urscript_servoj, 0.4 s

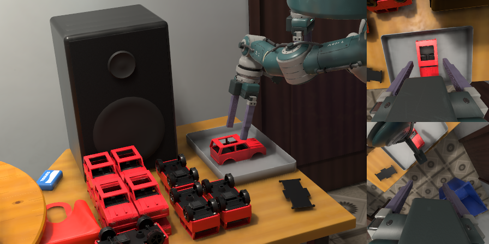R joints 94 18 -79 104 -83 101 -94, 294 -35 239, 0 0 -100, 0 -100 0, 80. L joints 70 1 -77 54 52 -89 96, 446 64 84, 18 18 -97, 70 -71 0, 80. Torso joints 240. Camera -104 1465 767, 41 -82 -40, -90 -42 -7
servoj([1.6379, 0.3176, -1.3728, 1.8082, -1.4551, 1.7674, -1.6331]) # right
rq_move(0) # right
servoj([1.2212, 0.0237, -1.3428, 0.9397, 0.9110, -1.5574, 1.6700]) # left
rq_move(0) # left
set_torso([0.240])

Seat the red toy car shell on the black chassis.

servoj([1.6379, 0.3187, -1.3726, 1.8095, -1.4547, 1.7677, -1.6328]) # right
servoj([1.1891, 0.0043, -1.3535, 0.8824, 0.8910, -1.5049, 1.6529]) # left
